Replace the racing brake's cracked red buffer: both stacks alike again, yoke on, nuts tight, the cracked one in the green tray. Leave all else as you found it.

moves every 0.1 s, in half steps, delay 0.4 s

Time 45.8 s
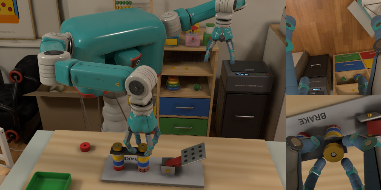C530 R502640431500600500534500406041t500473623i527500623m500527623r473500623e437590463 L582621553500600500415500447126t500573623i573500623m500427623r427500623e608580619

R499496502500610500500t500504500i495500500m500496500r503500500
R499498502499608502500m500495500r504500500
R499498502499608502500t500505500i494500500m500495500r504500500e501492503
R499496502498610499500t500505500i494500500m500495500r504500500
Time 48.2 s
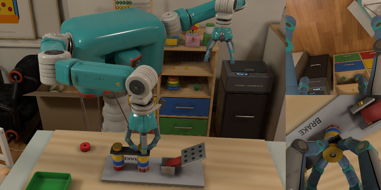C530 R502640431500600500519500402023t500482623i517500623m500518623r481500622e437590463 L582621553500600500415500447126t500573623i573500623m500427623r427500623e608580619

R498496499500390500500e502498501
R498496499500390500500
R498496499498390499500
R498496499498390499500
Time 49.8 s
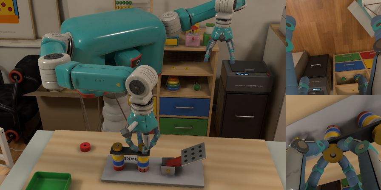C530 R502640431499600500462500593022t500482622i517500623m500518623r481500622e437593463 L582621553500600500415500447126t500573623i573500623m500427623r427500623e608580619

R499496502500496500500t500496500i504500500m500504500r497500500
Rt500494500i508500500m500507500r494500500
hold
hold
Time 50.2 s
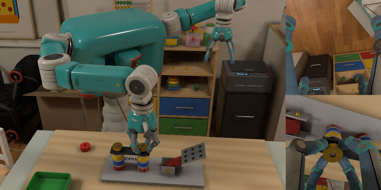C530 R502639431500600500417500556027t500480623i519500624m500520623r479500623e437593463 L582621553500600500415500447126t500573623i573500623m500427623r427500623e608580619

R499498502498548499500
R499498502498594499500
R499496502500608500500e499492502
R499496502500608500500
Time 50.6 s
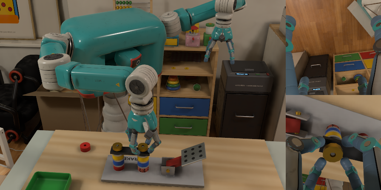C530 R502639431500600500417500556039t500474623i526500623m500526623r474500623e437593463 L582621553500600500415500447126t500573623i573500623m500427623r427500623e608580619

R501496503500610500500
R499500502500610500500
R500496500500608500500
R499496502500608500500e502492501 Le499500502
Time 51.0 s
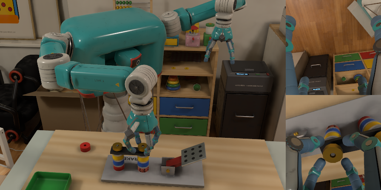C530 R502639430500600500468500595040t500473623i527500623m500527623r473500623e437593463 L582621553500600500415500447126t500573623i573500623m500427623r427500623e608580619

R499498502500610500500
R499496502500610500500
R499496502500610500500
R499496502500610500500e503496499
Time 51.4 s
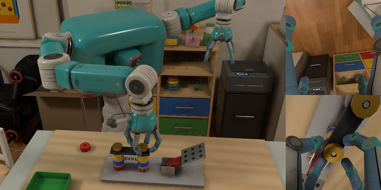C530 R502639431500600500548500588041t500473623i528500623m500527623r473500623e437593463 L582621553500600500415500447126t500573623i573500623m500427623r427500623e608580619

R499498502500610500500
R499496502500610500500
R499498502500608500500e500492500
R499498502499610502500
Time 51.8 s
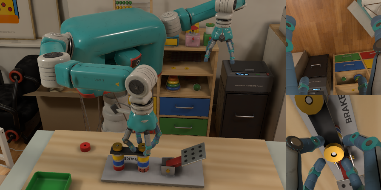C530 R502639431500600500597500522041t500473623i528500623m500527623r473500623e437592463 L582621553500600500415500447126t500573623i573500623m500427623r427500623e608580619

R499496502500610500500
R499496502500610500500
R499496502500610500500
R501496503500610500500e500492500
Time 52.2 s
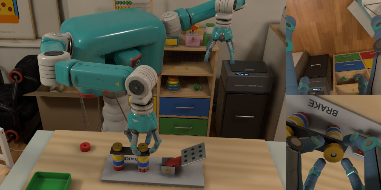C530 R502640431500600500582500443041t500473623i528500623m500527623r473500623e437591463 L582621553500600500415500447126t500573623i573500623m500427623r427500623e608580619

R499498502500608500500 Le501504498
R499496502500608500500
R500498500500610500500e501492503
R500494500497610501500t500503500i495500499m500496500r503500500
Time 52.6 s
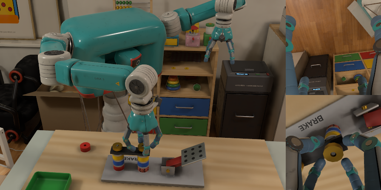C530 R502639431500600500513500401041t500473623i528500623m500527623r473500623e437591463 L582621553500600500415500447126t500573623i573500623m500427623r427500623e608580619

R499496502499610502500t500504500m500495500r504500500
R499498502500610500500i495500500
R499498502500610500500t500504500i496500500m500495500r504500500
R499496502498602499500t500504500i496500500m500495500r504500500e496488502
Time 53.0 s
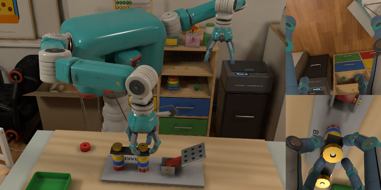C530 R502639430500600500435500424040t500473623i527500623m500527623r473500623e437589464 L582621553500600500415500447126t500573623i573500623m500427623r427500623e608580619

R499496502498562499500t500504500i495500500m500495500
R499496502500522500500t500504500i495500500m500499500r504500500
Rt500499500i500500499r504500500
Rt500503499i495500498m500493498r504500499
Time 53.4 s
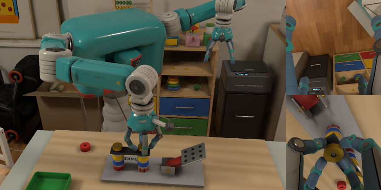C530 R502640431500600500400500496030t500478623i522500623m500522623r477500623e437588464 L582621553500600500415500447126t500573623i573500623m500427623r427500623e608580619

R499498502500492500500t500509496i486500494m500484493r512500494
R499498502500454500500t500512495i482500492m500481491r515500492
R499496502500412500500
R499496502500394500500i484500493m500483492
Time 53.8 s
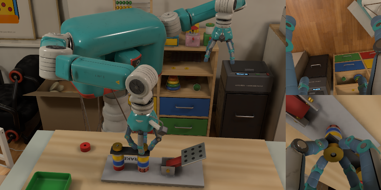C530 R502639431500600500401500515028t500480623i520500623m500521624r479500623e437587464 L582621553500600500415500447126t500573623i573500623m500427623r427500623e608580619

R499496502500390500500
R499496502500390500500i485500493e497502501
R499496502500390500500
R499496502500390500500
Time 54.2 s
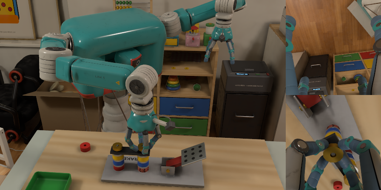C530 R502639431500600500404500470025t500481623i519500623m500519623r480500622e437588464 L582621553500600500415500447126t500573623i573500623m500427623r427500623e608580619

R499496502500390500500
R497496501500390500500e500502500
R497496501500392500500
R499496502500390500500
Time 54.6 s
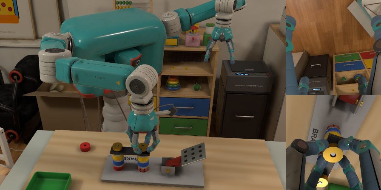C530 R502639431500600500458500409025t500481623i518500623m500519623r480500622e437589464 L582621553500600500415500447126t500573623i573500623m500427623r427500623e608580619

R500496500500390500500
R500496500500390500500e503498499
R500496500500390500500t500511494i484500492m500483491r516500492
R500496500500390500500t500513493i482500490m500481490r518500491
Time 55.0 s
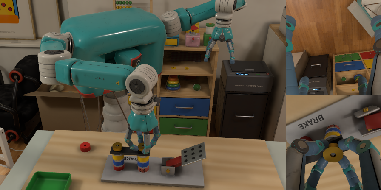C530 R502639431500600500538500408025t500481623i518500623m500519623r480500622e437590463 L582621553500600500415500447126t500573623i573500623m500427623r427500623e608580619

R500496500500390500500t500515492i480500489m500479489r519500490
R499496502500390500500i478500488m500478488r520500490
R499496502500390500500e500498500
R500496500500392500500t500513494i482499491m500481491r516499492
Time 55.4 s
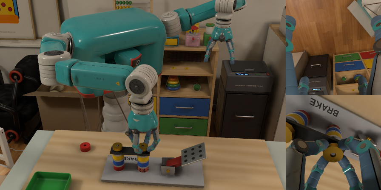C530 R502639431500600500594500466024t500481623i518500623m500519623r481500622e437591463 L582621553500600500415500447126t500573623i573500623m500427623r427500623e608580619

R500496500500392500500t500510495i485499493m500485493r513499494
R499496502500390500500t500511495i484499492m500483492r514499494
R499496502500390500500t500513494i481499490m500481490r516499492e497498501
R500496500500390500500t500511495i485499493m500484493r513499494
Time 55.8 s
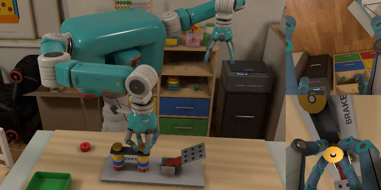C530 R502639431500600500588500547024t500481622i518500623m500518623r481500622e437592463 L582621553500600500415500447126t500573623i573500623m500427623r427500623e608580619

R500496500500390500500i485499493r513499494
R499496502501390498500i485499493r513499494
R499496502501390498500t500508497i488499495m500488495r510499496
R499496502500390500500t500503499i496500499m500496499r504500499e500500500
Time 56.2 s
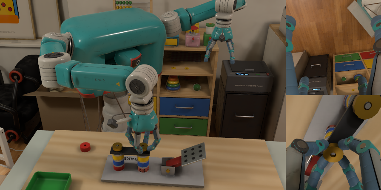C530 R502639431500600500525500597024t500481623i518500623m500519623r481500622e437592463 L582621553500600500415500447126t500573623i573500623m500427623r427500623e608580619

R501496503498398499500t500499500i501500500m500501500r499500500
R499496502500436500500t500498500i502500500m500502500r498500500
R499498502500478500500t500497500i503500500m500503500r497500500
Rt500496500i504500500m500504500r496500500
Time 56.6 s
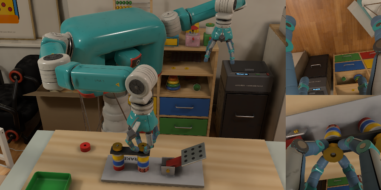C530 R502639431500600500445500583025t500481623i519500623m500519623r481500622e437593463 L582621553500600500415500447126t500573623i573500623m500427623r427500623e608580619

Rt500495500i506500500m500507500r495500500
Rt500496500
Rt500497500r497500500
R499496502500520500500i502500500
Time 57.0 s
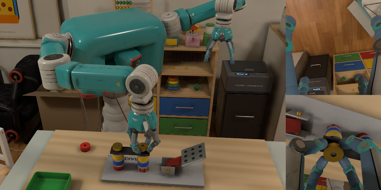C530 R502639431500600500417500556030t500478623i521500623m500522624r478500623e437593463 L582621553500600500415500447126t500573623i573500623m500427623r427500623e608580619

R499496502500564500500
R499496502500598500500m500500499e499492502
R500498500500608500500
R500496500498608499500
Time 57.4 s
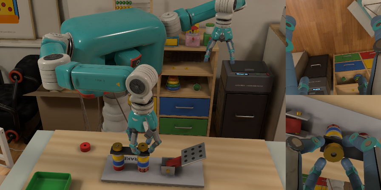C530 R502639431500600500419500558040t500474623i526500623m500527624r474500623e437594463 L582621553500600500415500447126t500573623i573500623m500427623r427500623e608580619

R499500502500608500500r499500500
R497496501500610500500e501496498
R499496502500608500500
R499496502500608500500
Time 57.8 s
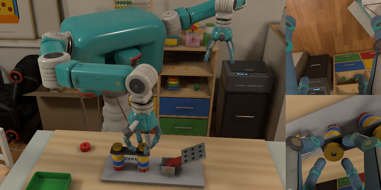C530 R502639431500600500477500597041t500473623i527500623m500527623r474500623e437592463 L582621553500600500415500447126t500573623i573500623m500427623r427500623e608579619

R499496502500610500500e500496500
R499498502500610500500
R499496502500608500500
R499496502500608500500e502490501
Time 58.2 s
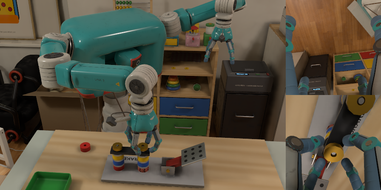C530 R502639431500600500556500583041t500473623i527500623m500527623r473500623e437592463 L582621553500600500415500447126t500573623i573500623m500427623r427500623e608580619

R499498502500608500500
R501496503500610500500
R499500502500610500500
R500496500500608500500
